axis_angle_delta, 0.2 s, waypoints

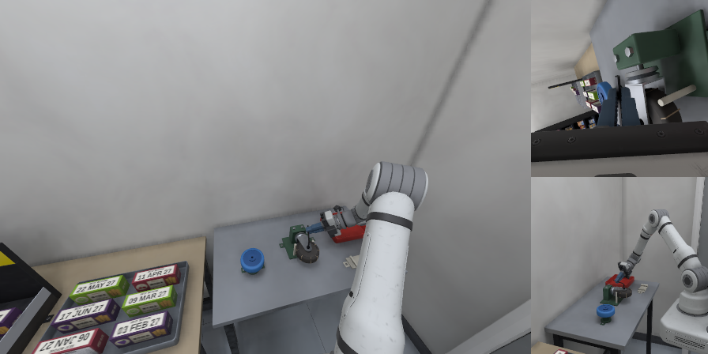R 561 -72 129, 13 85 -50, -8 -50 -86, 5. Camera 14 147 744, 86 -3 -52, -4 -100 0

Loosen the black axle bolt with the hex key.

position: 0.1 0.1 1.0; rotation: -0.13 -0.99 0.08 0.6; gripper: 0.0
